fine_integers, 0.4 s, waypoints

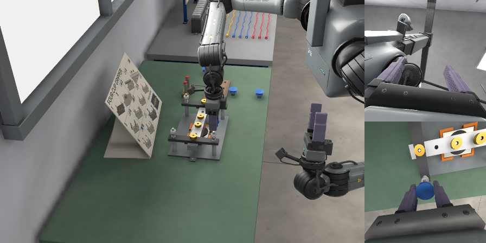R 402 -148 160, 0 0 -100, -26 -96 0, 40. L 175 293 479, -10 -30 95, 20 93 32, 94. Base. Camera 585 1337 1191, -4 -83 -56, -100 7 -4
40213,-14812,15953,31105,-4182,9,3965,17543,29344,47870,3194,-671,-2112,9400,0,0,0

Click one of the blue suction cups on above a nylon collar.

40200,-14812,14404,31114,-4176,29,2966,17552,29346,47871,3194,-672,-2111,9400,-8,4,1
